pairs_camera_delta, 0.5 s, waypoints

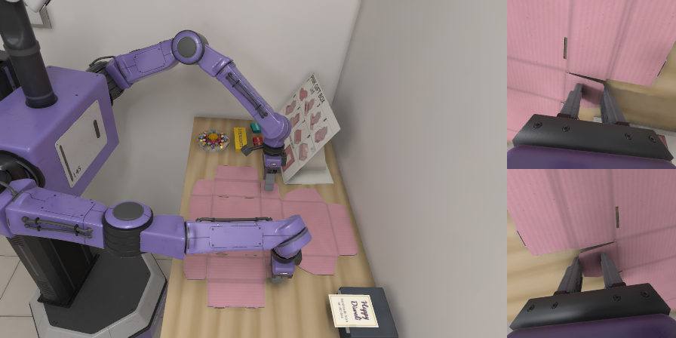R 59 270 926, -10 61 78, -1 -79 62, 36. L 49 46 1165, -9 82 56, -4 -57 82, 36. Base. Camera 840, 10 -73 -68

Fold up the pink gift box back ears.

R: position x=+3 y=-64 z=-8 rotation rx=+9.7 ry=+0.7 rz=+0.7 grip=-1 | L: position x=+5 y=-14 z=-62 rotation rx=-9.8 ry=-0.4 rz=-1.0 grip=-1
